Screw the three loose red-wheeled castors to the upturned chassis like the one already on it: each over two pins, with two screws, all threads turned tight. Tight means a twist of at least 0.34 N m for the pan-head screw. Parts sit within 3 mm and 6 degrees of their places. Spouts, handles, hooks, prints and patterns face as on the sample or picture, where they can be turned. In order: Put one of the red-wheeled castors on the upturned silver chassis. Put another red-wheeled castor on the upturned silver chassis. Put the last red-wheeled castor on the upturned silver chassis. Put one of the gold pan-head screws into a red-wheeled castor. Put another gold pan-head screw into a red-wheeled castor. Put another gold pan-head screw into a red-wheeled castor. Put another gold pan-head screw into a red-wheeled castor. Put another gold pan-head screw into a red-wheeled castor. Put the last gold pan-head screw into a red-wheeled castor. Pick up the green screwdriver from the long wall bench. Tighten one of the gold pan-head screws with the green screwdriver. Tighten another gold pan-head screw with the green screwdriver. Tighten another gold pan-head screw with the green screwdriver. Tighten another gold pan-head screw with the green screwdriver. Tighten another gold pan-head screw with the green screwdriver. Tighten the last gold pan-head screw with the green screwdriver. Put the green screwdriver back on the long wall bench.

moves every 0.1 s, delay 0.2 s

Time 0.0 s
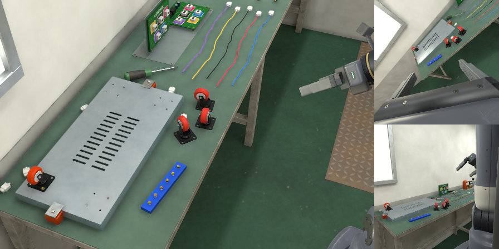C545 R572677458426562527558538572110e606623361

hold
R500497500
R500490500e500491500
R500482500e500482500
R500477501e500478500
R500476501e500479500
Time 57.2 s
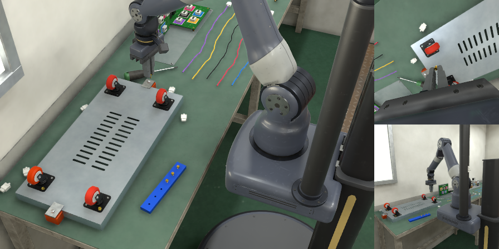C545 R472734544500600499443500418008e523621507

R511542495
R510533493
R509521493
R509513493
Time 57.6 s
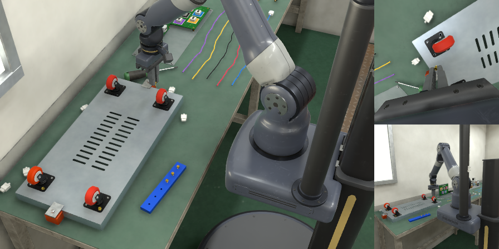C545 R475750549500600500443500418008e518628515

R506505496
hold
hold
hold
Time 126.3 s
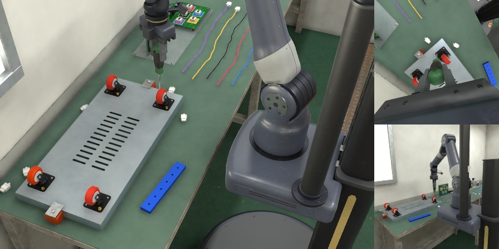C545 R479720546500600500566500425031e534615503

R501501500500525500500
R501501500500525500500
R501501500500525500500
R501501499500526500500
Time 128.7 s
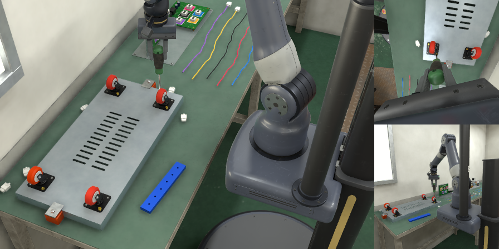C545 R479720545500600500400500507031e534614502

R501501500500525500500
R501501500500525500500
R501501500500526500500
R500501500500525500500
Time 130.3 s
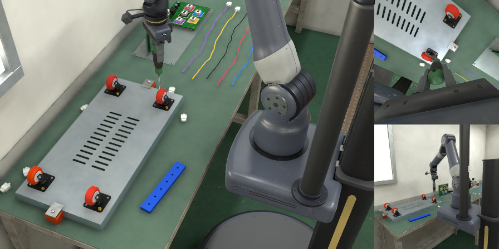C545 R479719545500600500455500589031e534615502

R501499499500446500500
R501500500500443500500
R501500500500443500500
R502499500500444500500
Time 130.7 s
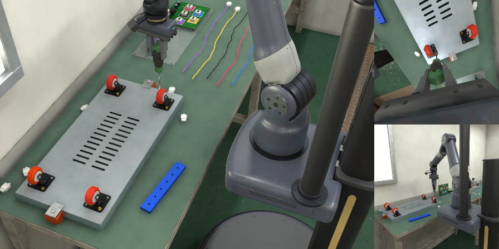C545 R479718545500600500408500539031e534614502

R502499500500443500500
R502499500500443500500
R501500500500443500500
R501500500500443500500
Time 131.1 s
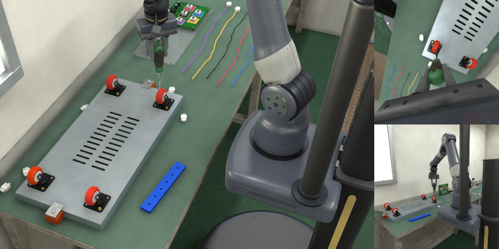C545 R479718545500600500410500457031e534614502

R501499501500443500500
R501499501500444500500
R501500501500443500500
R501500501500443500500
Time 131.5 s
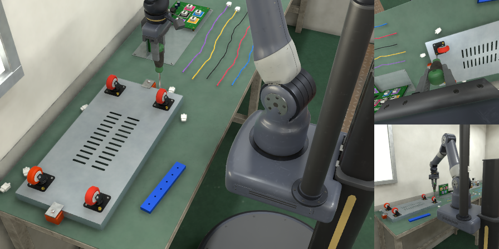C545 R479718546500600500484500401031e534614502

R501499501500443500500
R500499500500443500500
R500499500500443501500
R500499500500444501500
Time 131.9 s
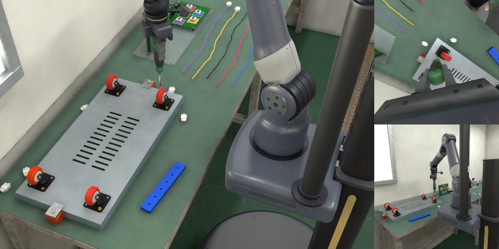C545 R479718546501600499565499424031e534614502

R500499501501444500500
R500500500501443500500
R500500500500444500500
R500499500500447500500
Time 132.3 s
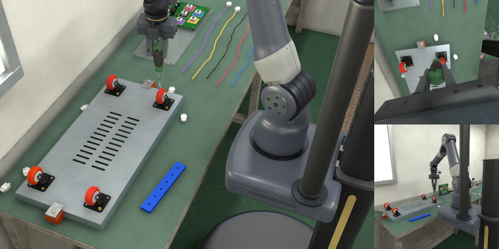C545 R479718546500600500600500498031e534614502

R500499500500467500500
R500499499500488500500
hold
R501499500
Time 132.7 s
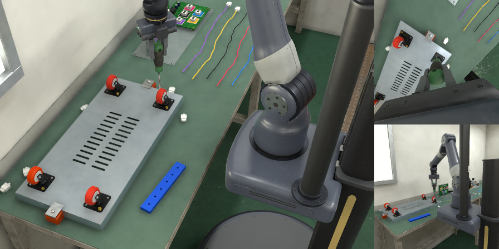C545 R479718546500600500588500547031e534614502

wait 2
R501503500
R501506500500501500500
R501505500500510500500
R501502500500520500500
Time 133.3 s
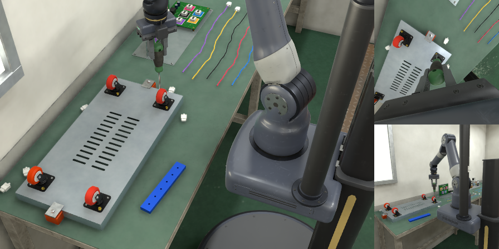C545 R479719546500600500588500547031e534615503

R501501500500525500500
R501501500500526500500
R501501500500525500500
R501501500500525500500
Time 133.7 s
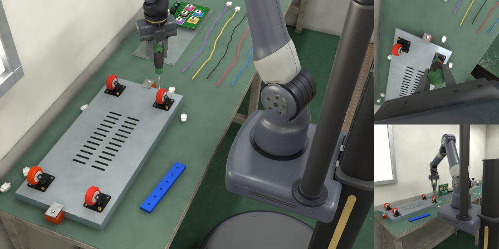C545 R479720546500600500597500524031e533615503

R501501500500526500500
R501501500500526500500
R501501500500526500500
R501501500500526500500
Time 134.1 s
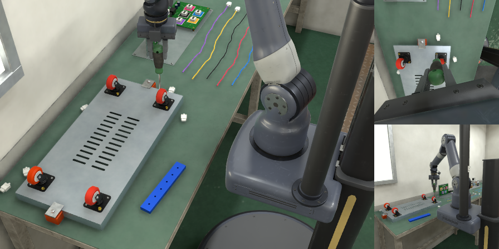C545 R479720546500600500599500486031e533615503

R501501499500526500500
R501501499500525500500
R501501500500525500500
R501501500500526500500
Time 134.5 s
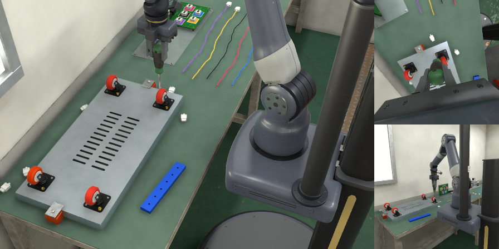C545 R479720546500600500586500450031e534615503

R501501500500526500500
R501501499500526500500
R501501499500526500500
R501501499500526500500
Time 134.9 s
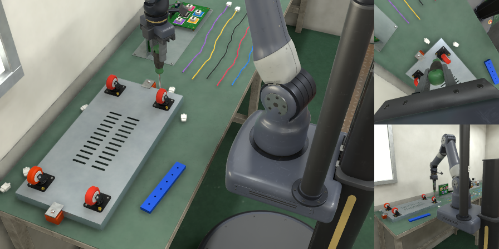C545 R479720546500600500562500421031e534615503

R501501500500526500500
R501501500500526500500
R501501499500525500500
R501501499500525500500
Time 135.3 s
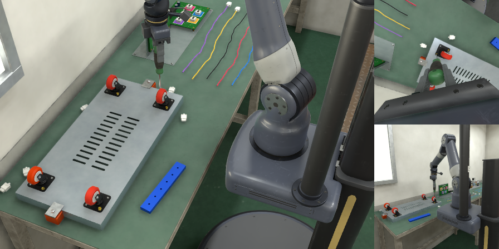C545 R479720546500600500522500403031e534615503

R501501499500526500500
R501501500500526500500
R501501499500526500500
R501501499500526500500
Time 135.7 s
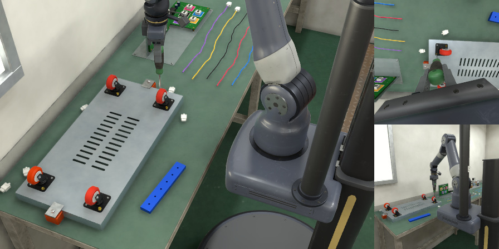C545 R480720546500600500490500401031e534614503

R501501499500526500500
R501501500500525500500
R500501500500519500500
R501499500500495500500
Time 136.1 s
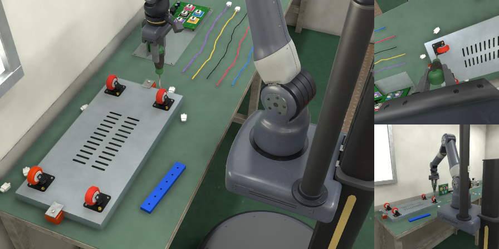C545 R480720545500600500453500412031e534614502

hold
hold
hold
hold
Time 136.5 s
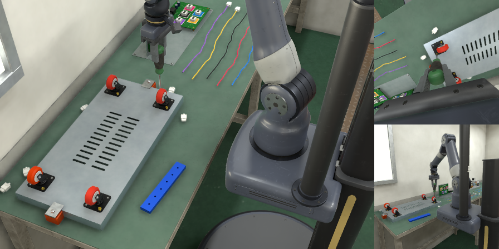C545 R480720545500600500450500413031e534614502

R497492502500492500500
R494482504500482500500
R493470506500467500500
R494463505500454500500
R499464500500448500500
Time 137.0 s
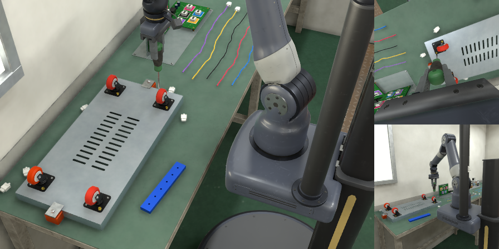C545 R478715547500600500468500405031e535614502

R504471492501446500500
R511481483501445500500
R517489475500445500500
R522497471500444500500
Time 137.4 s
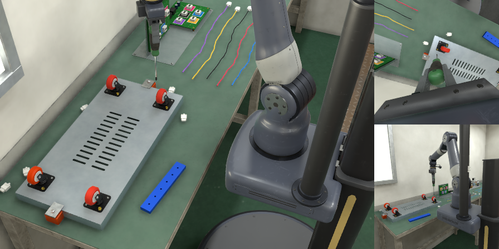C545 R477702546500600500535500406031e539612498

R522504471500445500500
R516512476500445499500
R509520484500445499500
R500529495499447500500
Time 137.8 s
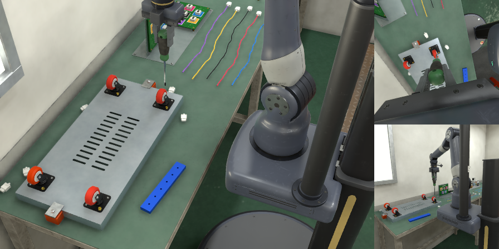C545 R486700534499600500593501463031e548608490

R494534502499451500500
R492529505500462500500
R493518505501474500500
R497508503500487500500
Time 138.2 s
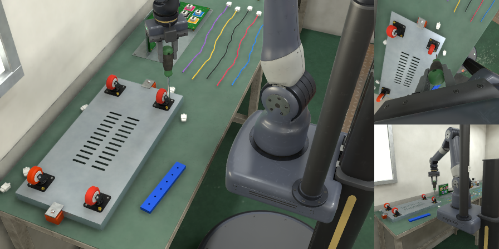C545 R486714531501600499588500547031e543610493

R500502501500496500500
hold
hold
R500503500500500501500
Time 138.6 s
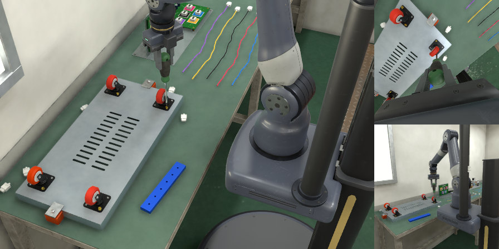C545 R484717532501600500579500561031e541610494

R500507500500504501500
R501506500500524500500
R501502500500546500500
R502500500500556501500
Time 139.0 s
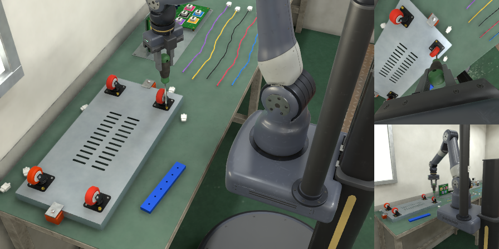C545 R484719532500600500580500560031e540610495

R502500500500558501500
R501500500499559500500
R501500500499558500500
R501500500500558500500
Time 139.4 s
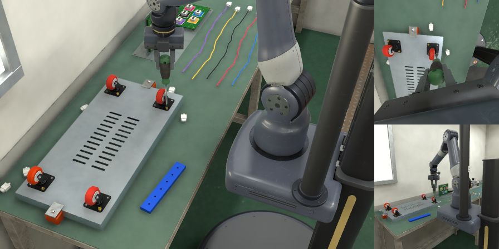C545 R485719532500600500597500476031e540610495

R501500499500559500500
R501500499500558500500
R501500499500557501500
R500500500499558501500
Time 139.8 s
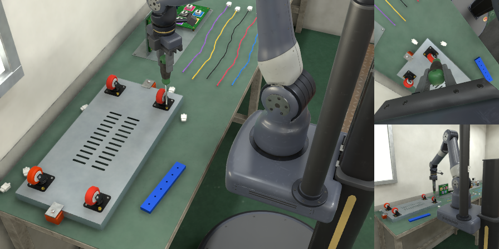C545 R485719532500600500543500410031e541610494

R500500500499558500500
R500500499500558500500
R500500499500558500500
R500500500500558501500
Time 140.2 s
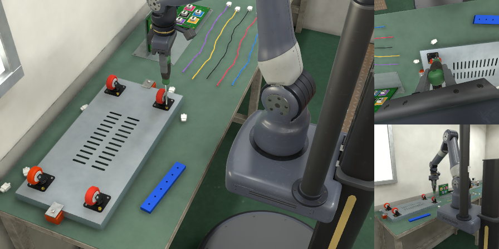C545 R485719532500600500458500409031e541610494

R500500500500558501500
R499500500500558500500
R499500500500558500500
R500500500500559501500
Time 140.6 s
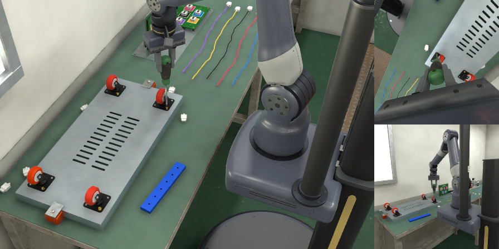C545 R485719531500600500403500474031e540610494

R500500500500559501500
R500500501500558500500
R499500501500553500500
R500500500500534501500
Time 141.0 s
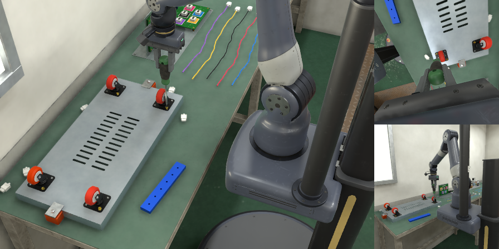C545 R485719531500600500413500550031e540610494

R501500500500513501500
hold
hold
R500496500500495500500
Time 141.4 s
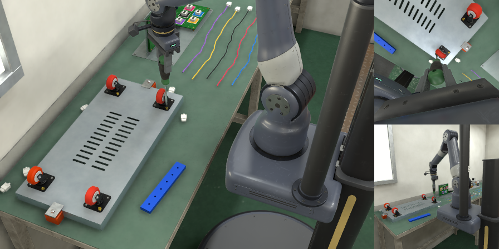C545 R484719532500600500449500586031e540610494

R500493500500487500500
R501495500500469500500
R501498499500452500500
R501499499500446500500
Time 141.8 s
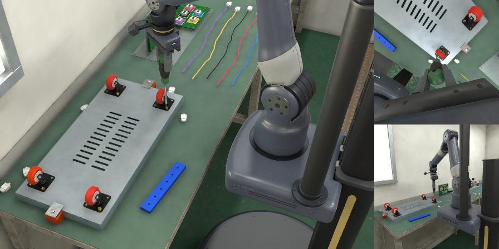C545 R484718532500600500442500581031e541610494

R502500500500445500500
R502500500500444500500
R501500500500443500500
R501499500500443500500
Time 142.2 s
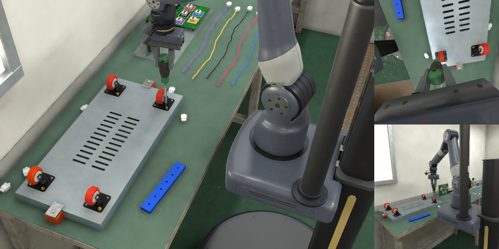C545 R485718531500600500402500518031e541610494

R502499501501444500500
R502499501501444500500
R501500500500444500500
R500500501500444500500
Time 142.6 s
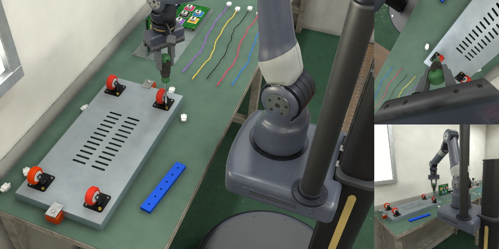C545 R485718532500600500422500437031e541610494

R501499501500443500500
R501499501500443500500
R500499501500443500500
R500500501501444500500
